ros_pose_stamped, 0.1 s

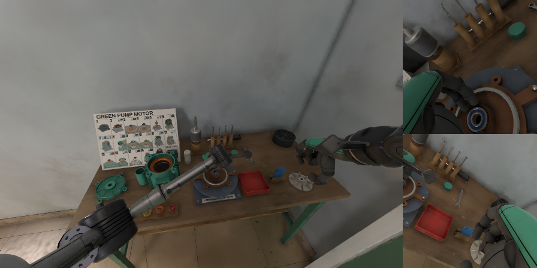R 401 -237 315, 0 0 -100, 99 14 0, 18, tips 17 24 107, 17 70 108, 6 44 74, -10 41 66, -22 39 59. L 557 -2 102, 0 -1 -100, -97 -26 0, 36, tips 15 -21 125, 24 -72 125, 6 -72 125, -10 -41 60, -22 -40 55. Base. Camera 112 10 632, 80 9 -59, 11 -99 -1
right_pose: {position: {x: 0.4009, y: -0.2369, z: 0.3154}, orientation: {x: 0.654, y: 0.756, z: 0.000, w: 0.002}}
right_gripper: {position: 0.0184}
right_thumb: {thumb_x: 0.0170, thumb_y: 0.0236, thumb_z: 0.1066}
right_index: {index_x: 0.0168, index_y: 0.0702, index_z: 0.1080}
right_middle: {middle_x: 0.0062, middle_y: 0.0436, middle_z: 0.0744}
right_ring: {ring_x: -0.0101, ring_y: 0.0406, ring_z: 0.0660}
right_little: {little_x: -0.0216, little_y: 0.0391, little_z: 0.0592}
left_pose: {position: {x: 0.5571, y: -0.0019, z: 0.1021}, orientation: {x: 0.792, y: -0.610, z: 0.005, w: 0.004}}
left_gripper: {position: 0.0360}
left_thumb: {thumb_x: 0.0148, thumb_y: -0.0208, thumb_z: 0.1248}
left_index: {index_x: 0.0243, index_y: -0.0716, index_z: 0.1252}
left_middle: {middle_x: 0.0057, middle_y: -0.0720, middle_z: 0.1250}
left_ring: {ring_x: -0.0099, ring_y: -0.0414, ring_z: 0.0602}
left_little: {little_x: -0.0218, little_y: -0.0400, little_z: 0.0549}
base: {forward: 0.0000, left: 0.0000, turn_left: 0.000}

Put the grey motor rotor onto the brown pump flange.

right_pose: {position: {x: 0.4009, y: -0.2368, z: 0.3155}, orientation: {x: 0.654, y: 0.756, z: 0.000, w: 0.002}}
right_gripper: {position: 0.0187}
right_thumb: {thumb_x: 0.0173, thumb_y: 0.0230, thumb_z: 0.1068}
right_index: {index_x: 0.0167, index_y: 0.0702, index_z: 0.1080}
right_middle: {middle_x: 0.0062, middle_y: 0.0436, middle_z: 0.0745}
right_ring: {ring_x: -0.0101, ring_y: 0.0405, ring_z: 0.0652}
right_little: {little_x: -0.0215, little_y: 0.0392, little_z: 0.0585}
left_pose: {position: {x: 0.5572, y: -0.0020, z: 0.1048}, orientation: {x: 0.792, y: -0.610, z: 0.005, w: 0.004}}
left_gripper: {position: 0.0362}
left_thumb: {thumb_x: 0.0149, thumb_y: -0.0207, thumb_z: 0.1248}
left_index: {index_x: 0.0243, index_y: -0.0717, index_z: 0.1252}
left_middle: {middle_x: 0.0067, middle_y: -0.0720, middle_z: 0.1250}
left_ring: {ring_x: -0.0099, ring_y: -0.0410, ring_z: 0.0634}
left_little: {little_x: -0.0218, little_y: -0.0400, little_z: 0.0579}
